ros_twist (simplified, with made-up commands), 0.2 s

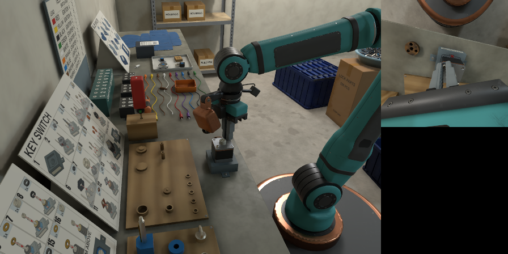R 387 -109 89, -1 3 -100, -18 98 3, 8. Camera 791 529 596, -34 -77 -54, -91 41 -1

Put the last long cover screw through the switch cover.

twist: {linear: {x: 0.002, y: 0.000, z: 0.000}, angular: {x: 0.00, y: 0.00, z: 0.00}}
gripper: {position: 0.048}
